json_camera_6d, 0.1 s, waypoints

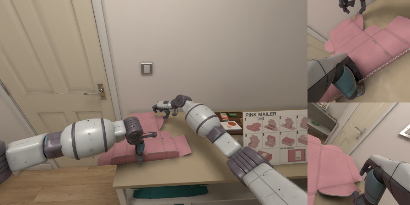R 48 93 965, -15 66 74, -82 -50 29, 38, tips 23 17 144, 23 97 144, 8 54 93. L -78 316 701, 3 99 16, 10 15 -98, 22, tips 22 -28 153, 29 -69 152, 6 -72 151. Base. Camera 1456, 0 -86 -52
{"right": {"position": [0.048, 0.093, 0.965], "rotation": [-0.560, 0.559, -0.612, -0.815, -0.504, 0.285], "gripper": 0.038, "thumb": [0.023, 0.017, 0.144], "index": [0.023, 0.097, 0.144], "middle": [0.008, 0.054, 0.093]}, "left": {"position": [-0.078, 0.316, 0.701], "rotation": [0.994, -0.048, 0.096, 0.102, 0.154, -0.983], "gripper": 0.022, "thumb": [0.022, -0.028, 0.153], "index": [0.029, -0.069, 0.152], "middle": [0.006, -0.072, 0.151]}, "base": [0.000, 0.000, 0.000]}

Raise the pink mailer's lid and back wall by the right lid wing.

{"right": {"position": [0.082, 0.123, 0.985], "rotation": [-0.510, 0.487, -0.709, -0.816, -0.536, 0.218], "gripper": 0.031, "thumb": [0.023, 0.017, 0.144], "index": [0.025, 0.081, 0.135], "middle": [0.008, 0.054, 0.093]}, "left": {"position": [-0.078, 0.330, 0.704], "rotation": [0.994, -0.043, 0.096, 0.101, 0.134, -0.986], "gripper": 0.027, "thumb": [0.022, -0.030, 0.153], "index": [0.030, -0.077, 0.154], "middle": [0.006, -0.079, 0.155]}, "base": [0.000, -0.001, 0.001]}
